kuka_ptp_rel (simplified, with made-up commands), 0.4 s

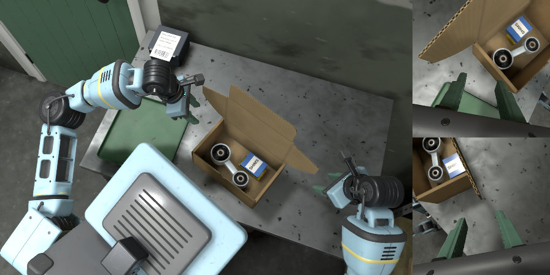R joints 133 43 -64 72 -76 102 -37, 612 -277 195, 13 42 -90, 95 -30 0, 46. L joints 138 38 -75 89 -78 88 -2, 586 142 186, 23 -37 -90, -84 -54 1, 46. Torso joints 287. Base. Camera 209 -174 1161, 31 23 -92, 57 -82 -1

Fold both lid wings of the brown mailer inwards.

R: PTP_REL {A1 -0.52, A2 -1.85, A3 -0.48, A4 -2.45, A5 -1.03, A6 -0.93, A7 -1.20}
L: PTP_REL {A1 -1.24, A2 -4.74, A3 1.72, A4 -22.45, A5 3.64, A6 7.85, A7 -32.24}
